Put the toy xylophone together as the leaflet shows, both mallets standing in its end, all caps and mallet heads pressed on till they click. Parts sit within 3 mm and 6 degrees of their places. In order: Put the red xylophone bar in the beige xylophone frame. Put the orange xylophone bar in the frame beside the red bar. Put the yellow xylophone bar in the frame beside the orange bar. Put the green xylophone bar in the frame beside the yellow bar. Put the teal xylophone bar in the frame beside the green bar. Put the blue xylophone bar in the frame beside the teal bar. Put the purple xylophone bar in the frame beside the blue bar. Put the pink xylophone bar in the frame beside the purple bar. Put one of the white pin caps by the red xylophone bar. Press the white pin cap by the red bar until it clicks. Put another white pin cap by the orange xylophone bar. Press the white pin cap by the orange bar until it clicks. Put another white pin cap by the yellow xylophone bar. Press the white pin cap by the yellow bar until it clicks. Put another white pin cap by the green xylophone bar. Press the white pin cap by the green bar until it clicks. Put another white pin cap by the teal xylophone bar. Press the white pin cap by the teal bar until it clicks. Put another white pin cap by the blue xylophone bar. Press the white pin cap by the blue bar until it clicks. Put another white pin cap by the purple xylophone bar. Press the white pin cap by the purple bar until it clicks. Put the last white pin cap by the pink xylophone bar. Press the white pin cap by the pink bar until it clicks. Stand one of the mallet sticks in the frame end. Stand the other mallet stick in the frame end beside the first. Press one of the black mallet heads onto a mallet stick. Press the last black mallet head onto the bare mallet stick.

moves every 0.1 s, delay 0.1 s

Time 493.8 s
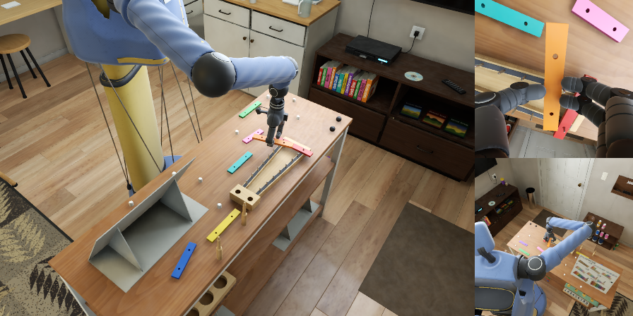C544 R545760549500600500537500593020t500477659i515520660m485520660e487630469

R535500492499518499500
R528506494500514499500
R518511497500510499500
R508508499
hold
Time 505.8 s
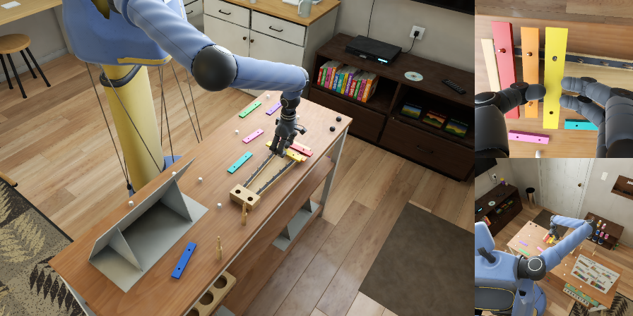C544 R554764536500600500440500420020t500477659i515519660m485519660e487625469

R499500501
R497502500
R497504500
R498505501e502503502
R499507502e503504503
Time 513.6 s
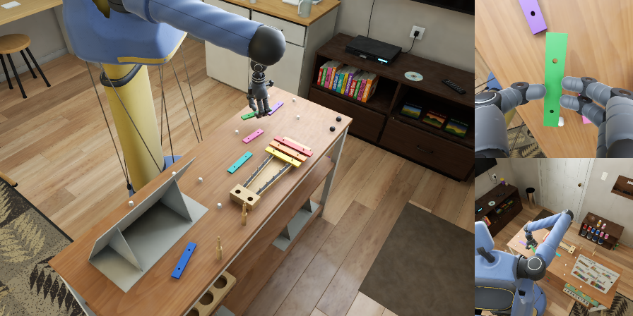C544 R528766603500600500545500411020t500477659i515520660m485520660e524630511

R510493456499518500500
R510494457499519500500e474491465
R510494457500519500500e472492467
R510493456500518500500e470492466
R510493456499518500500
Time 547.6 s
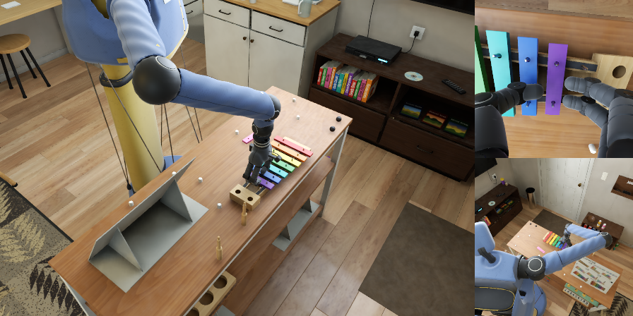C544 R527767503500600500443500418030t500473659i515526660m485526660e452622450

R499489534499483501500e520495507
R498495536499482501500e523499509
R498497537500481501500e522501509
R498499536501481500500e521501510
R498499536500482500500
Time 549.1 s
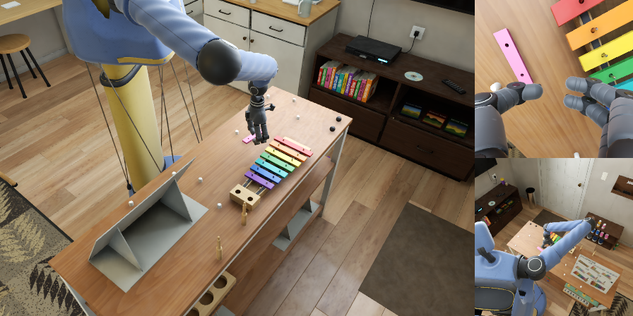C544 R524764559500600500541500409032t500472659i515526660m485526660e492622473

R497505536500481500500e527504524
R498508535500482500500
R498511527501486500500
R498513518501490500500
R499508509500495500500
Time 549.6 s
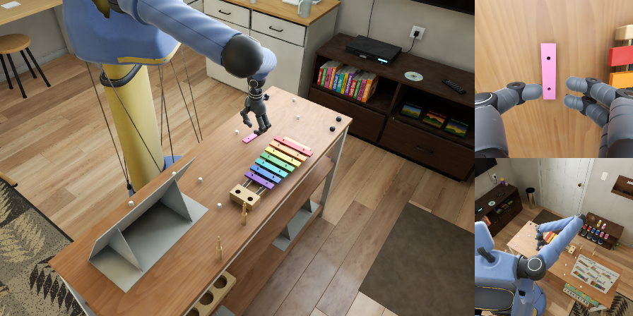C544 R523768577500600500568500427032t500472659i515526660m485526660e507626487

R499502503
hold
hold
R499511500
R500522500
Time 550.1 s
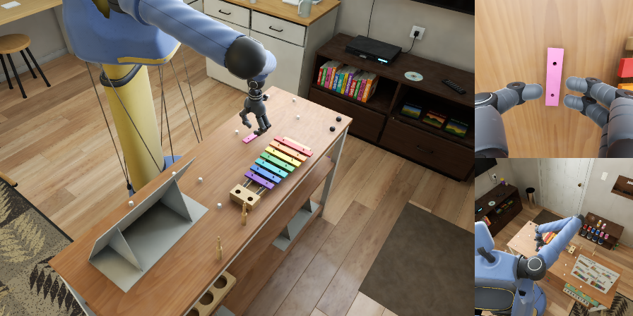C544 R523771579500600500571500430032t500472659i515526660m485526660e508628489

R500522500
R500514501
R499507501
hold
hold
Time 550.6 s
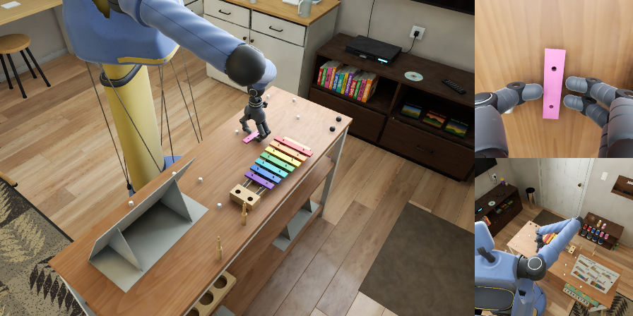C544 R523780579500600500571500430032t500472659i515526660m485526660e508635490

hold
R499499501
Rt500507500i500495500m500495500
hold
Ri500495500m500495500
Rt500498500i500494500m500495500
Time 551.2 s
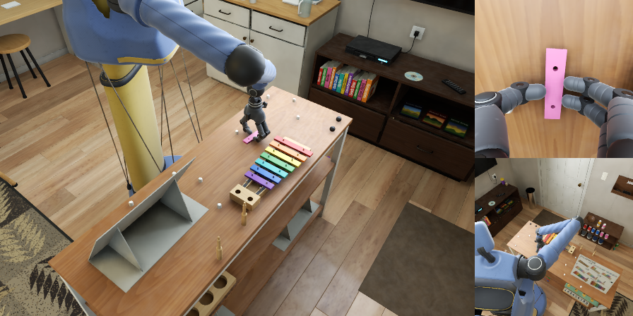C544 R523780579500600500571500430022t500478659i515523661m485523660e508635490

Rt500499499i500499499m500499499
Rt500501498i500498498m500498498
R499497501i500500499
R499494501t500503499i500499499m500498499
R498487497500503500500i500498500m500498500
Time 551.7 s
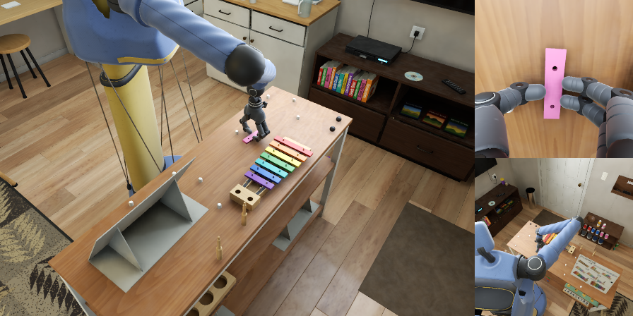C544 R523779579500600500571500430021t500477658i515520660m485520659e508634490

R496477490500506500500t500503499m500497499
R493474480500510500500t500504499i500497499e480481476
R489479472500515500500t500505499m500496499e473483471
R488485465500519500500t500505498i500496498m500495498
R486489463500519500500t500506497
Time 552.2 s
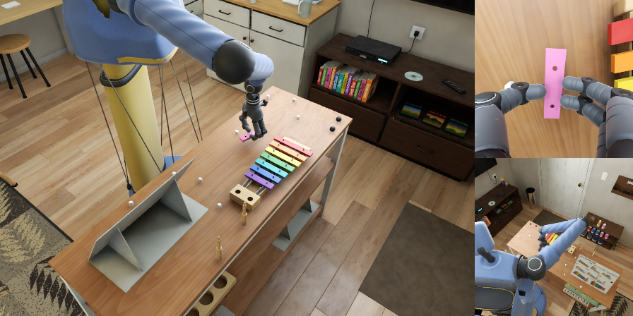C544 R520769568500600500557500418020t500477659i515520660m485520660e500627480

R487491462499519500500
R488492462499519500500
R489493462500519500500e458493472
R490493461500518500500e459492476
R493493460499518501500
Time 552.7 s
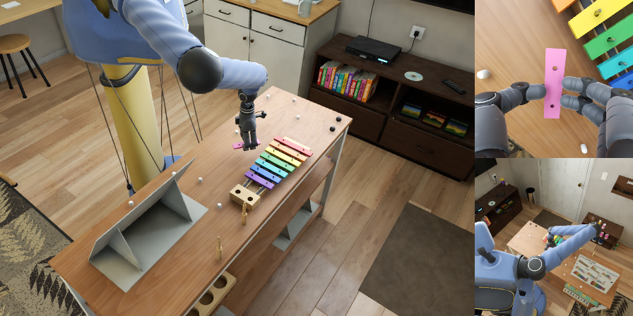C544 R514765547500600500523500403020t500478659i515520660m485520660e479623463

R496492460499519500500
R499492460499519500500
R500493461500519500500
R503493461500519500500e467493486
R506492460499518500500
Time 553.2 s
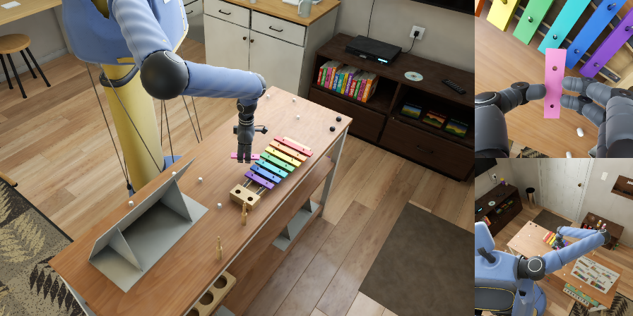C544 R513762524500600500487500401020t500478659i515520660m485520660e457620452

R508492461499518500500
R508494462499519500500
R509496461499519500500
R509498461499519500500
R507504467499516499500
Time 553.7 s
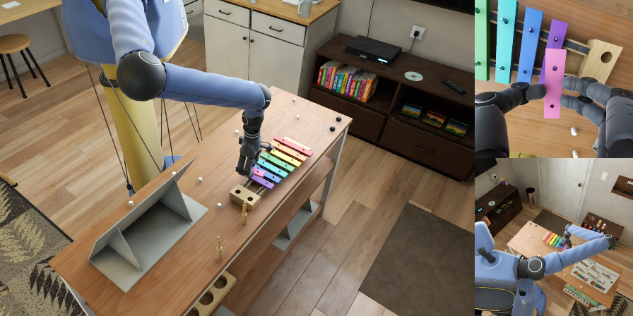C544 R518760502500600500453500412020t500477659i515520660m485520660e444618448

R505510477499512499500e496504499
R503510487499507500500e502501500
R501504496500503500500
R499499500
hold
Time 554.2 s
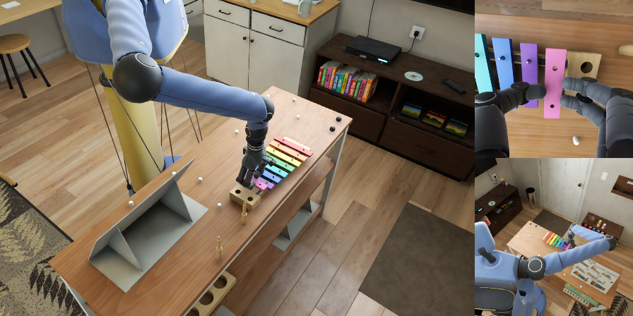C544 R520764492499600500440500420020t500477659i515520660m485520660e442619447

hold
hold
R500500502
R501502503
R501504503
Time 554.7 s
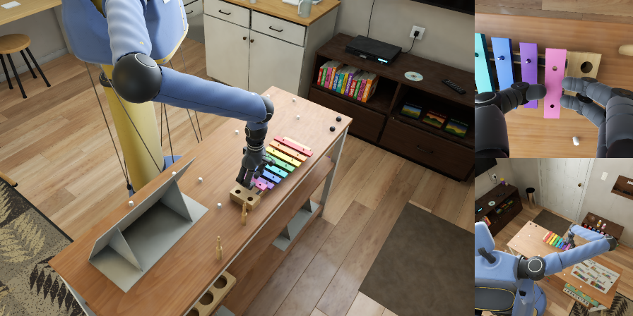C544 R520764492500600500440500420020t500477659i515520660m485520660e442619447

R500505502
R499506501
R499507501
R499508501
R499509501
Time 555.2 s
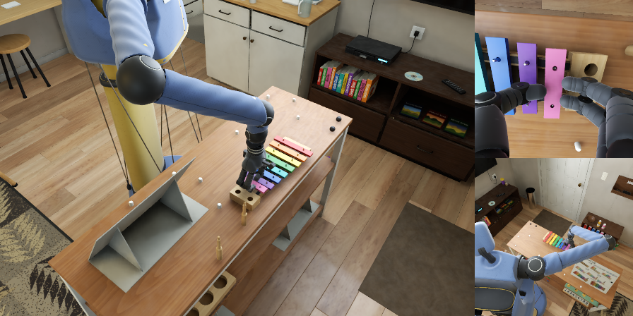C544 R521768493500600500440500420020t500477659i515520660m485520660e444621447

R499507501
R500504501
hold
hold
R499499501t500504498i500497499m500495498
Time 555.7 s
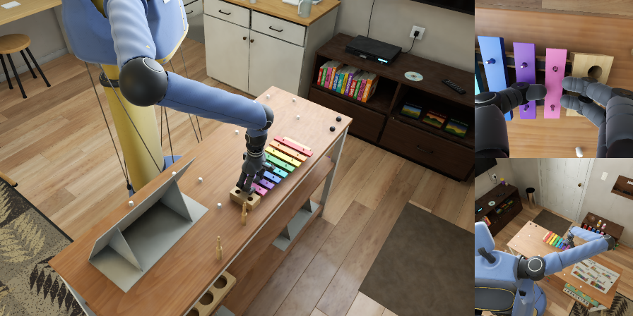C544 R521771493500600500440500420020t500478658i515521660m485521660e445622448

R499498501t500501500i500499500m500498500
R499497501t500499500i500501500m500501500
R499496501
R499493501
R498489502
R492482504500503500500
R482477507500507500500
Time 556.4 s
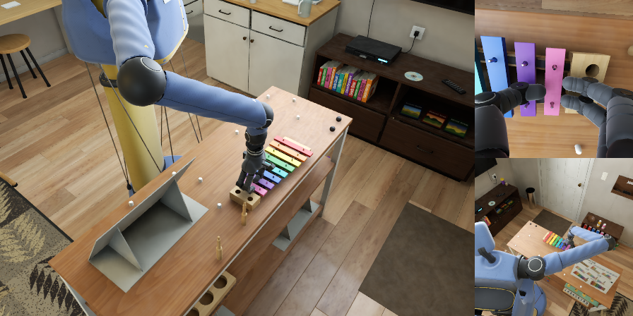C544 R520769493500600500440500420022t500477658i515522660m485522660e443621447

R467481510500511500500
R455488513500514500500e467498494
R450494514499515500500
R451498515500515500500
R451501516500515501500
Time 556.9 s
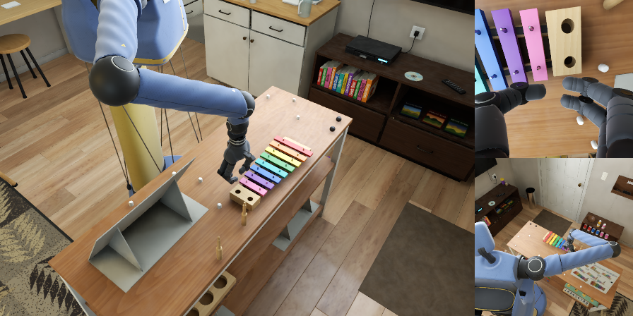C544 R502761498501600499424500435022t500477658i515522660m485522660e427619444

R450500515500516500500
R450500515500515500500
R450500515501515500500
R450500515501515501500
R450501515500516501500
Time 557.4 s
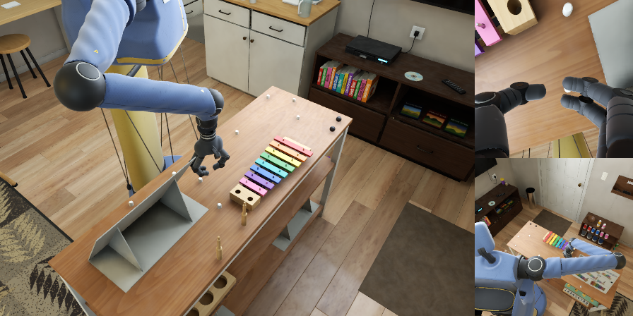C544 R475762505501600500409501459022t500477658i515522660m485522660e405622442

R451501515500515500500
R451502515500515500500
R453505514500515500500
R456510513500514500500
R468513510500510500500
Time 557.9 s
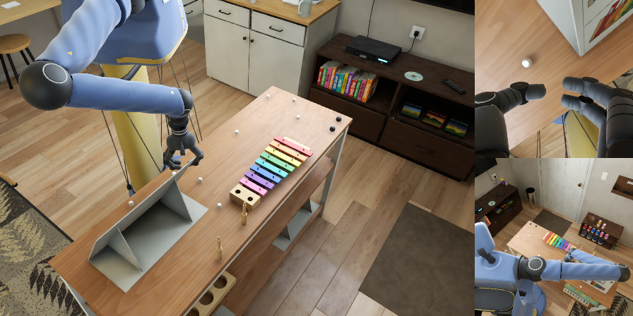C544 R448764512500600500401500488022t500477658i515522660m485522660e385622443

R481514506500506500500
R492508503
R498502501
hold
hold
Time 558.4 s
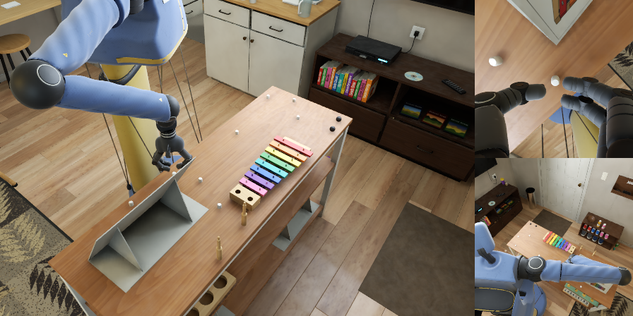C544 R439770515500600500400500499022t500477658i515522660m485522660e382622444

R499498502
hold
hold
R500498502
hold
hold
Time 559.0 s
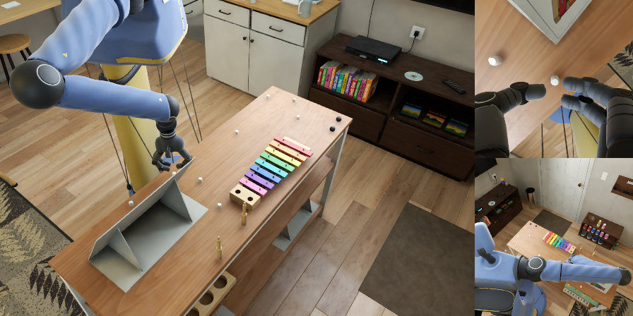C544 R439770515500600500400500499022t500477658i515522660m485522660e382622444

hold
R499507501
R499516501
R500521501
R500521501
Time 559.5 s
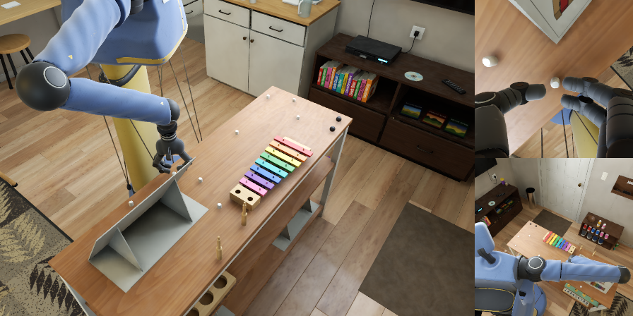C544 R439774515500600500400500499022t500477658i515522660m485522660e385623443

R499516501
R499509501500500500500
hold
hold
hold
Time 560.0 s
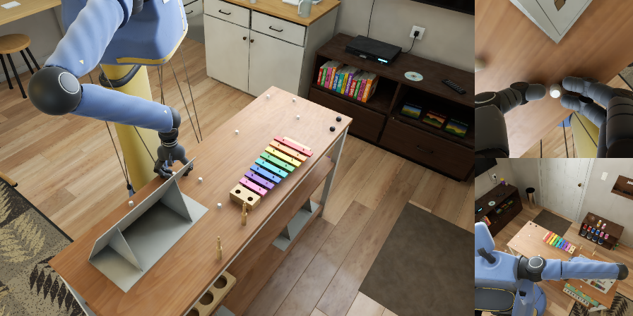C544 R439781515500600500400500499022t500477658i515522660m485522660e391626443

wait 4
R499499501
hold
hold
R500499501
hold
Rt500505500i500495500m500495500
hold
Rt500505500i500495500m500495500
Rt500503500i500495500m500495500
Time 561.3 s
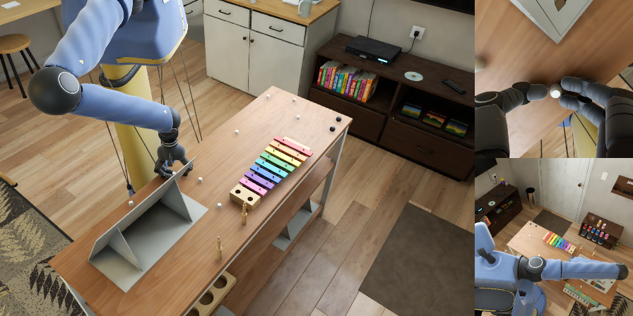C544 R439781515500600500400500499016t500480658i515518660m485518660e391626443

Rt500503500i500495500m500495500
Rt500503500i500495500m500495500
Rt500503500i500495500m500495500
Rt500499500i500498500m500499500
Rt500501499i500499499m500499499
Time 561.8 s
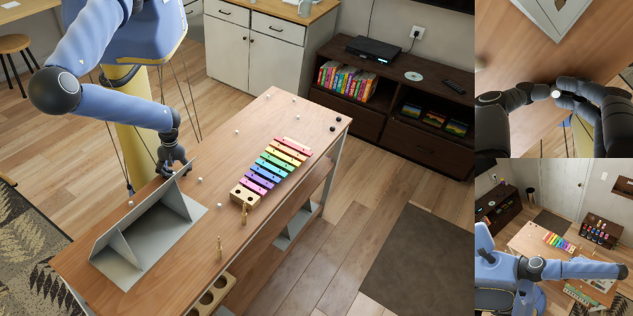C544 R439781515500600500400500499005t500484659i515512661m485512661e391626443

hold
R499497501t500503499i500498499m500498499
R499494501
R503486502500501500500
R510475503500502500500
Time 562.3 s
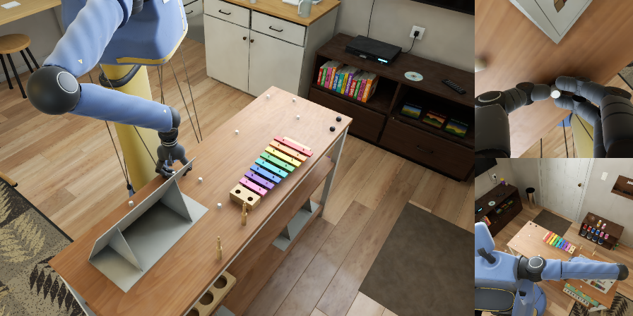C544 R439780515500600500400500499005t500484658i515512660m485512660e390625443

R523472506500504500500
R537477509500505500500
R547484511499506501500
R552490511499507501500
R553493511500507500500
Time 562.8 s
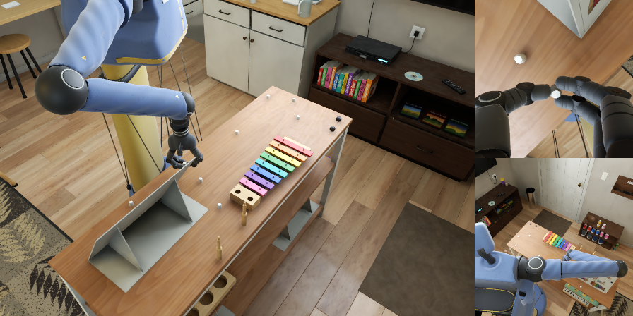C544 R454769518500600500400500507005t500485658i515512660m485512660e399626442

R551493512500507500500
R550493512499507500500
R549494512499506500500
R551494512499506500500
R551494512500507499500
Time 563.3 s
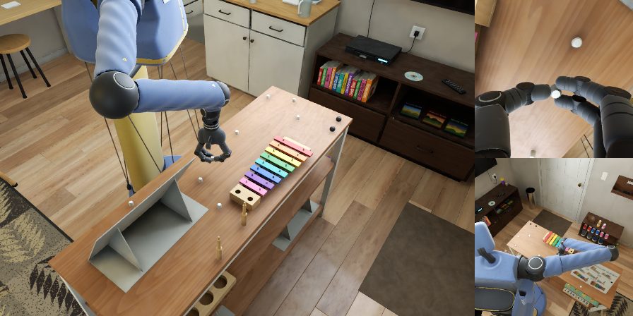C544 R482766524500600500402500520005t500485658i515512660m485512660e429630445

R550494512500507499500
R550493512500507499500
R550493512499506500500
R550494512499506500500e542499515
R551494512500507499500e539497516
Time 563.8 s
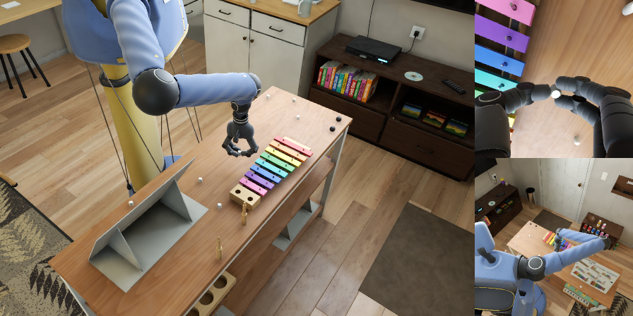C544 R510763530500600500405500532005t500485658i515512660m485512660e453632452

R551493511500507499500
R549493511500507499500
R550494512500507499500
R550494512499507499500
R550494511499506499500e536498522
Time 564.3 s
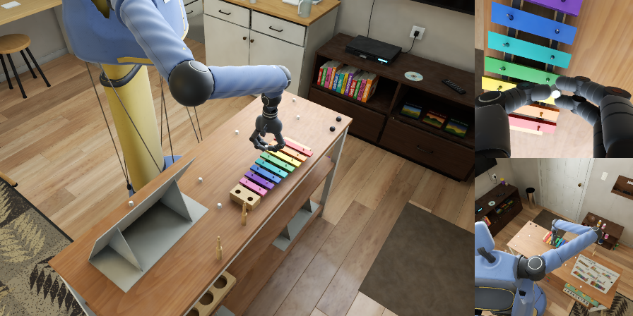C544 R539760536500600500410500544005t500485658i515512660m485512660e474631462

R551493512500506499500
R551494512500507499500
R549499512499507500500
R547505511499507499500
R538511509499505499500
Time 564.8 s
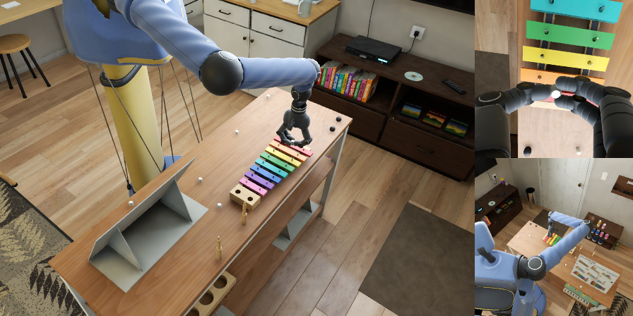C544 R567759542499600500417499555005t500485658i515512660m485512660e494632475

R522516505500503499500
R509513503500502499500e508507509
R501506501
hold
hold
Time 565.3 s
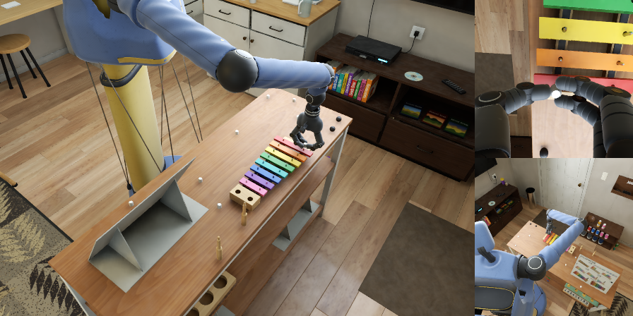C544 R579765545499600500420500560005t500485658i515512660m485512660e502635483

hold
R499500502
R498502503
R498503503
R498503502
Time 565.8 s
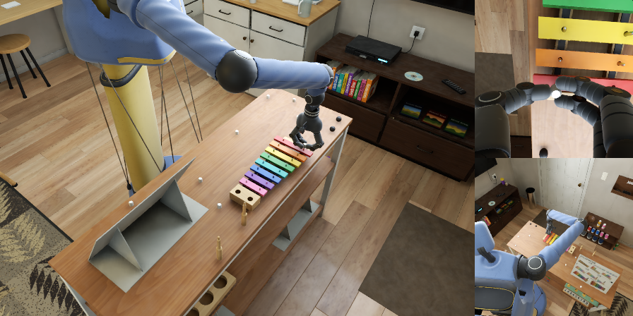C544 R578766545500600500420500560005t500485658i515512660m485512660e502636483

R499504501
R499505501
R499504501
R500503501
R500501501
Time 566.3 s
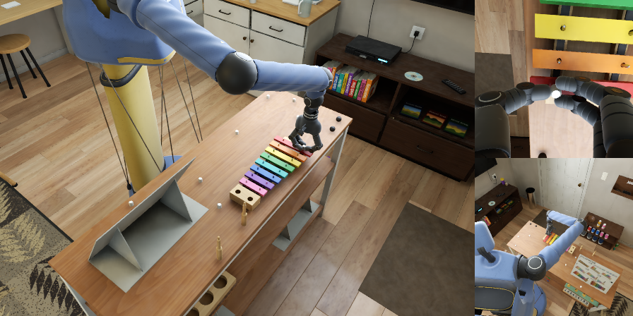C544 R578769545500600500420500560005t500485658i515512660m485512660e502638484

hold
hold
hold
R499498501t500501500
Ri500499500m500499500
R499497501t500499500i500501500m500501500
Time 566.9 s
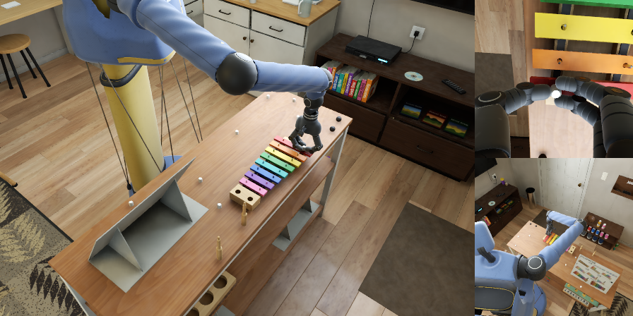C544 R578770545500600500420500560005t500484659i515512660m485512660e502638484

Rt500498500i500502500m500502500
Rt500496500i500504500m500504500
R499497501t500495500i500505500m500505500
R499493501t500494500i500509500m500508500
R499488502t500496500i500507500
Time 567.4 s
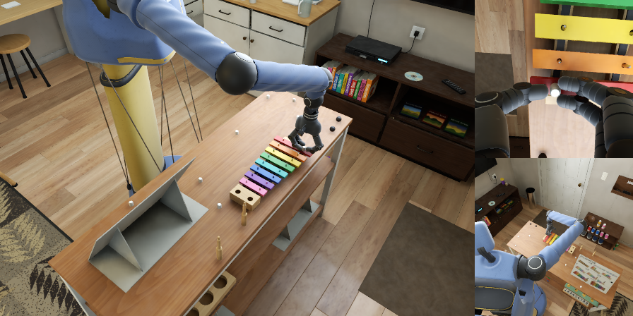C544 R578769545500600500420500560014t500480659i515516661m485516660e502638484

R497487504
R493489506
R487494510
R485498512
R490504509
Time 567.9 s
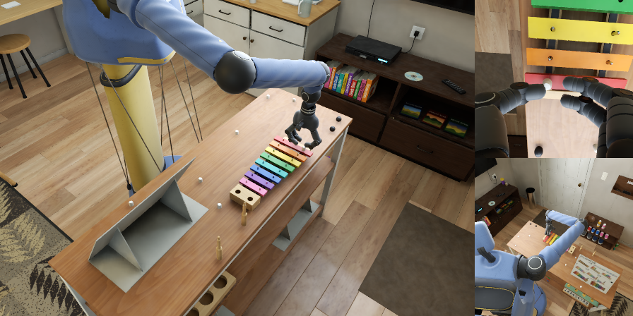C544 R574765548500600500420500560023t500477659i515522661m485521661e501636482

R496508504
R499509502
R499508501i500499499
R498508501
Rt500498503
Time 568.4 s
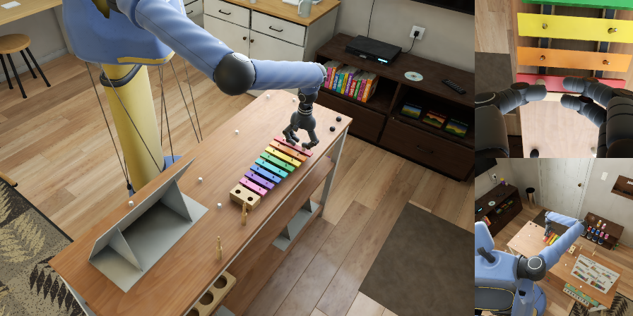C544 R573767550501600499420501560021t500478656i515522660m485522661e501638483

Rt500498505
hold
R497504501t500497506
R497498501t500497506
R498491503t500496506
R500484511t500497505
